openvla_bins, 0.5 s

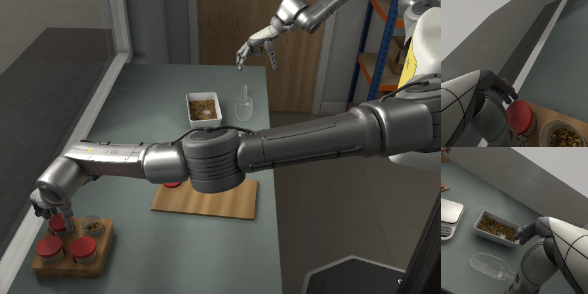R 132 -282 1487, -1 86 52, -100 -5 7, 104, tips 9 -10 133, 26 113 134, 7 113 136, -11 43 72. L -403 183 1061, 1 79 61, 78 38 -50, 70, tips 12 -8 134, 26 -94 135, 7 -94 136, -11 -43 71. Base. Camera 863, 0 -79 -61

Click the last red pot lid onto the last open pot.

128 128 128 128 128 128 255 128 128 128 128 128 128 128 128 128 128 128 128 151 92 124 128 129 129 171 128 128 128 128 128 128 128 128 128 128 128 128 128 128 128
